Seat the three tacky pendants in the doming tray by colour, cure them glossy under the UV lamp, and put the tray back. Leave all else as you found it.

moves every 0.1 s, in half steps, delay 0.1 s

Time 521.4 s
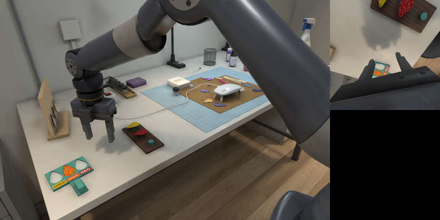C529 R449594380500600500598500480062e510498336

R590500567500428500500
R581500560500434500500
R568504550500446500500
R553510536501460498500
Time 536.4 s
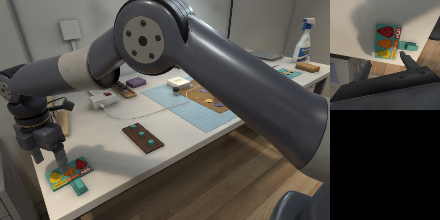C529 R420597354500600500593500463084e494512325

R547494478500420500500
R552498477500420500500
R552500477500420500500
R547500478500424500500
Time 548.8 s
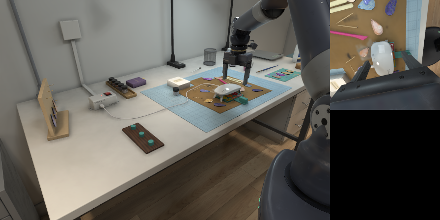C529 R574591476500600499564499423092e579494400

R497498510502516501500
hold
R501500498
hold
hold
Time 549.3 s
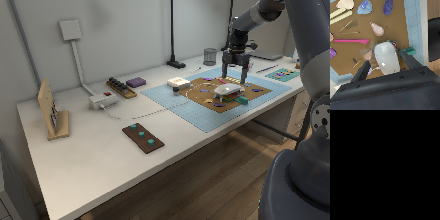C529 R574591478500600500555500417092e579496401

hold
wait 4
R499508496500500500492
R497520495
R497532497
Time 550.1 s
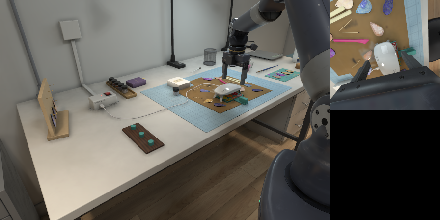C529 R574593477500600500555500417086e579496402

R499538497500498500500
R501530498
R501520498
hold
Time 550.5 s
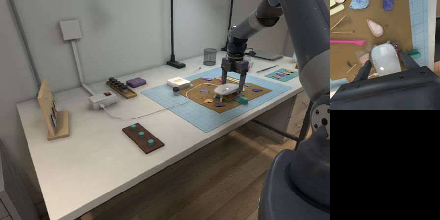C529 R573600477500600500556500417084e578499404

R501502498
R501498498500500500484
hold
hold
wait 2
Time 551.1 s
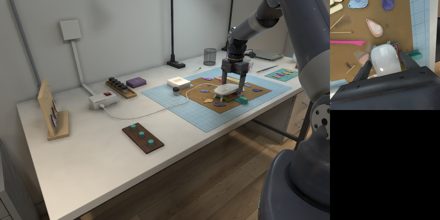C529 R573601477500600500556500417084e578500404

hold
R499498497500500500506
hold
hold
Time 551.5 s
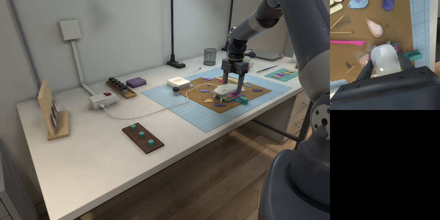C529 R573601477500600500556500417070e578500404

hold
R500500500502500501491
hold
hold
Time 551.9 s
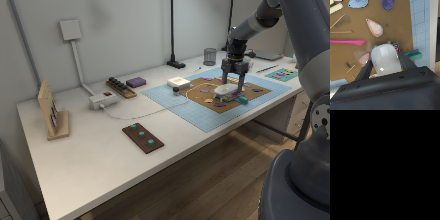C529 R573601477500600500556500417073e578500404

R501498498
R501498498500500500512
hold
hold
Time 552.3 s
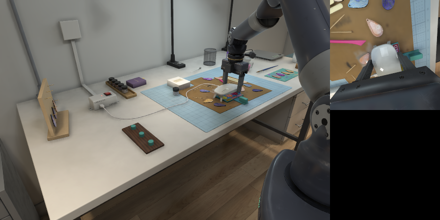C529 R573601477500600500556500417076e578499404

hold
hold
hold
R501486498
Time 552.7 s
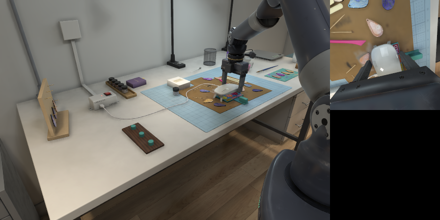C529 R573601477500600500556500417082e578499404

R501472496501498498500
R504458489501480498500
R507452477500460500500
R512464468500442500500
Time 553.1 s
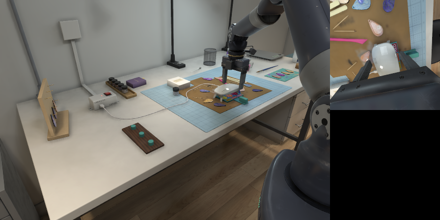C529 R573596476500600500561500421082e578497402

R513484460498428499500
R514496458498422499500
R514498458500424500500
R514500456500422500500
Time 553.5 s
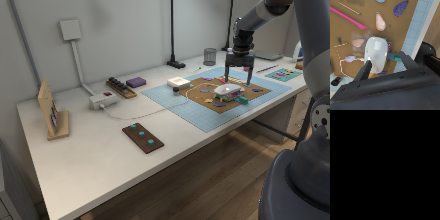C529 R576591470500600500588500453082e580490396

R514500458500422500500
R514500458500422500500
R514504458498424499488
R512516462498432499500
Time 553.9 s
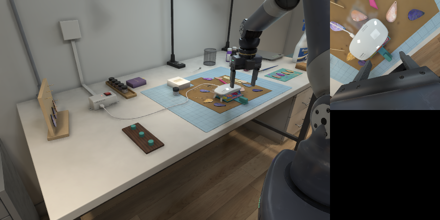C529 R579591460500600501599500517082e582484390

R510528470500446500500
R506528481500468500500
R502520492500488500500
R501510498
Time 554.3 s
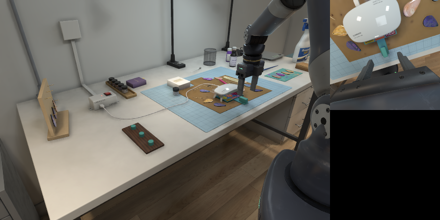C529 R581596453500600500584500554070e582483388

R500504500
R500500500500500500500
hold
hold
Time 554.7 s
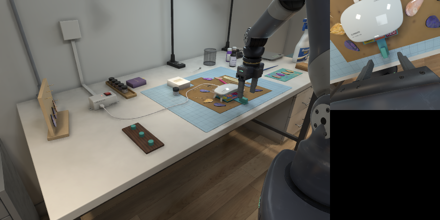C529 R582598453500600500583500555070e582484389

hold
hold
hold
hold
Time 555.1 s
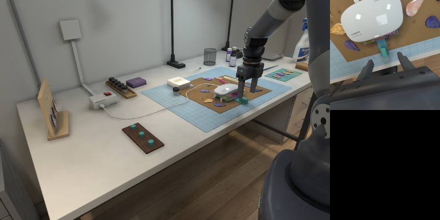C529 R582598453500600500583500555070e583484389

hold
hold
hold
hold
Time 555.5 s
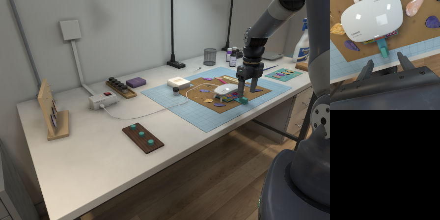C529 R582598453500600500583500555070e583484389

hold
hold
hold
hold
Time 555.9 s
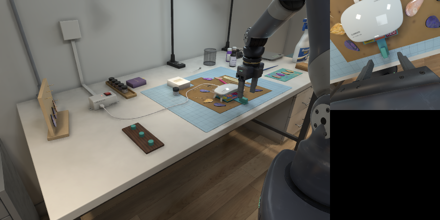C529 R582598453500600500583500555070e582484389

hold
hold
hold
hold
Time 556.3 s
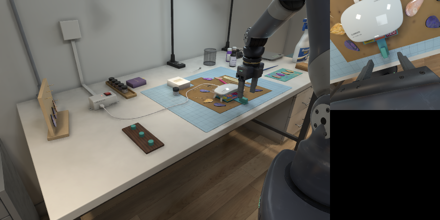C529 R582598453500600500583500555070e582484389

hold
hold
hold
hold
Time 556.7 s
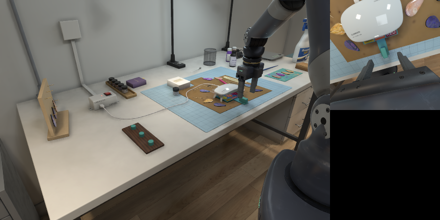C529 R582598453500600500583500555070e582484389

hold
hold
hold
hold
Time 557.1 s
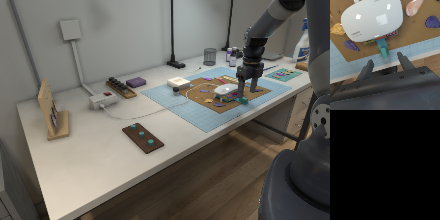C529 R582598453500600500583500555070e582484389

hold
hold
hold
hold
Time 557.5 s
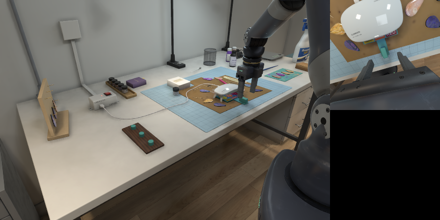C529 R582598453500600500583500555070e582484389

hold
hold
hold
hold
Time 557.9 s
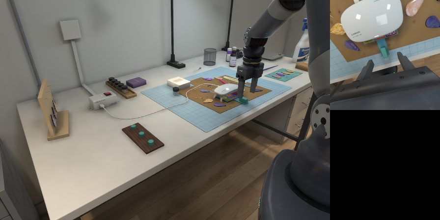C529 R582598453500600500583500555070e582484389

hold
hold
hold
hold
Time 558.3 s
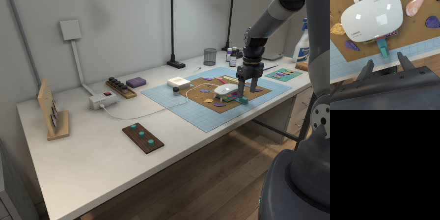C529 R582598453500600500583500555070e582484389

hold
hold
hold
hold
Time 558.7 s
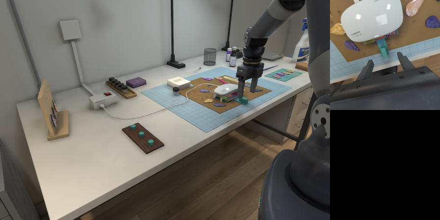C529 R582598453500600500583500555070e582484389

hold
hold
hold
hold
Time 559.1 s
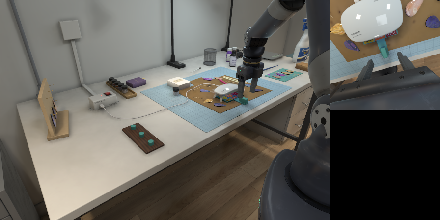C529 R582598453500600500583500555070e582484389

hold
hold
hold
hold
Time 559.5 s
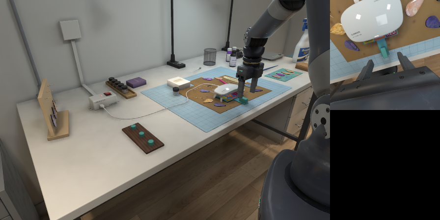C529 R582598453500600500583500555070e582484389

hold
hold
hold
hold
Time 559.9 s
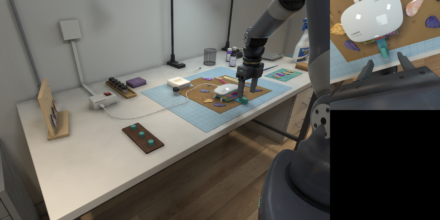C529 R582598453500600500583500555070e582484389

hold
hold
hold
hold
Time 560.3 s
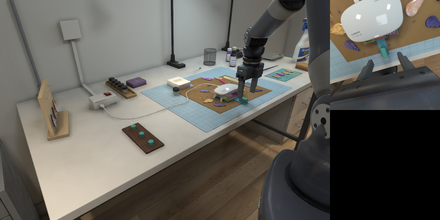C529 R582598453500600500583500555070e582484389

hold
hold
hold
hold
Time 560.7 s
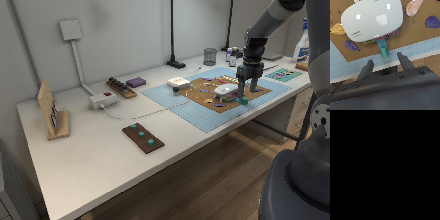C529 R582598453500600500583500555070e582484389

hold
hold
hold
hold
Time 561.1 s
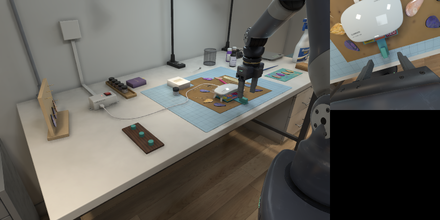C529 R582598453500600500583500555070e582484389

hold
hold
hold
hold
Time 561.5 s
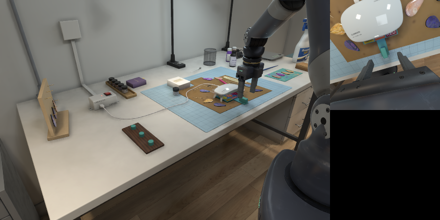C529 R582598453500600500583500555070e582484389

hold
hold
hold
hold
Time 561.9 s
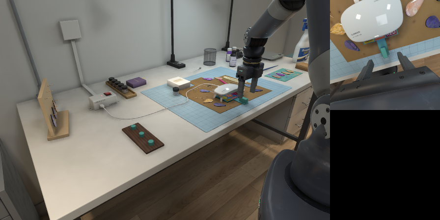C529 R582598453500600500583500555070e582484389

hold
hold
hold
hold
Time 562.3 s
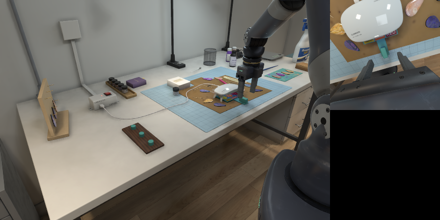C529 R582598453500600500583500555070e582484389

hold
hold
hold
hold
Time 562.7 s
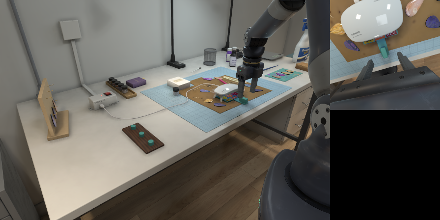C529 R582598453500600500583500555070e582484389

hold
hold
hold
hold
